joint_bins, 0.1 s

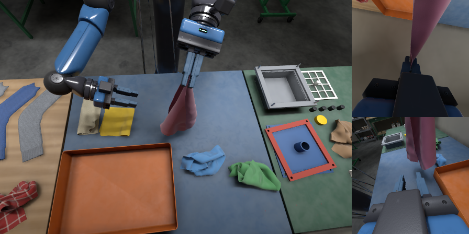R joints 15 7 78 66 -102 -100, 462 -113 200, 1 93 -38, 100 -1 0, 32. L joints -24 -6 133 -9 -66 -163, 522 55 400, 85 -22 -47, 18 97 -14, 6. Torso joints 840. Base. Camera 738 10 704, -39 5 -92, 0 100 6

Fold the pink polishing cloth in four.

128 128 128 128 128 128 86 128 128 128 128 128 128 14 128 128 128 128
